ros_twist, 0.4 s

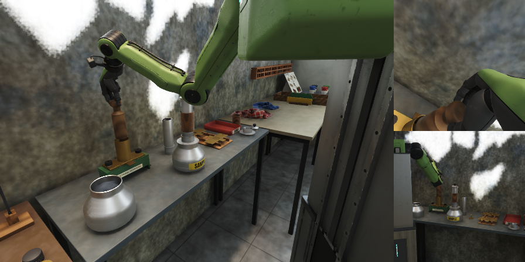R 539 -417 327, -12 -14 -98, 76 -65 0, 35, tips 15 21 124, 24 71 125, 5 71 125, -10 43 56. Base. Camera 170 320 480, 8 -94 -34, -100 -7 -2

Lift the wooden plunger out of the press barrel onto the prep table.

twist: {linear: {x: -0.001, y: 0.003, z: 0.012}, angular: {x: 0.00, y: 0.00, z: -0.02}}
gripper: {position: 0.021}
thumb: {thumb_x: -0.006, thumb_y: -0.028, thumb_z: 0.015}
index: {index_x: 0.000, index_y: 0.012, index_z: 0.005}
middle: {middle_x: 0.003, middle_y: 0.015, middle_z: 0.007}
ring: {ring_x: 0.000, ring_y: 0.000, ring_z: 0.000}
cmd_vel: {linear: {x: 0.000, y: 0.000}, angular: {z: 0.000}}
